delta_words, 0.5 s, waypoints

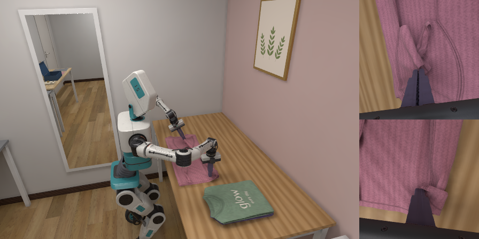R 183 1034 1272, 0 100 0, 97 0 23, 0. L 8 988 1712, 40 91 10, -89 42 -21, 2. Base. Camera 1050, -1 43 90, 100 3 0

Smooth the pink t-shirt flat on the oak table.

R down 2 tipaway 0 L left 15 down 18 near 7 tipaway 3 tipright 11 close 1 B500500500
